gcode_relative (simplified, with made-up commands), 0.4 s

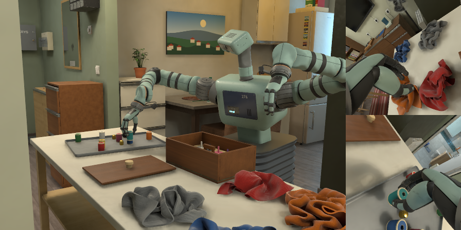R 540 -324 74, 0 0 -100, 100 1 0, 22, tips 13 22 104, 18 57 105, 3 57 105. L 520 386 262, 0 0 -100, -96 -28 0, 21, tips 12 -23 104, 18 -56 105, 3 -56 105. Base. Camera 1515 947 442, -69 -70 -17, -71 70 0

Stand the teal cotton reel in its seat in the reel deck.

T1 G91 G1 X-2.8 Y45.5 Z76.4 A0.0 B-0.2 C7.5 S7.0
T1 M100 (thumb) -1.0 1.8 -0.5
T1 M100 (index) -0.6 -2.0 -0.9
T1 M100 (middle) -0.5 -1.5 -0.8
T2 G91 G1 X0.0 Y0.0 Z0.0 A0.0 B0.0 C0.0 S21.0
